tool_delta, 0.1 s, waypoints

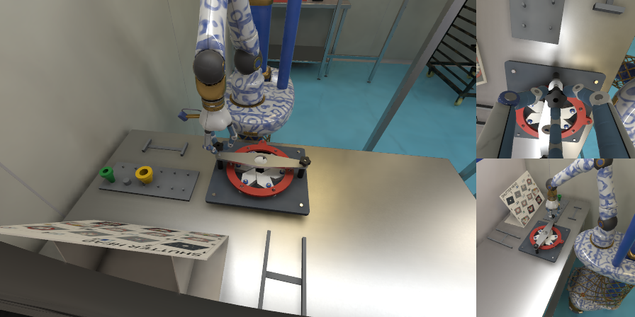R -68 477 499, 1 100 -1, 51 0 86, 28, tips 0 -22 146, 19 11 146, -19 11 146. Base. Camera 620, -1 73 68, 100 1 0

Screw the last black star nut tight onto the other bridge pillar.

R500500506503501500486t500510496i489493495m513493494 B500499500
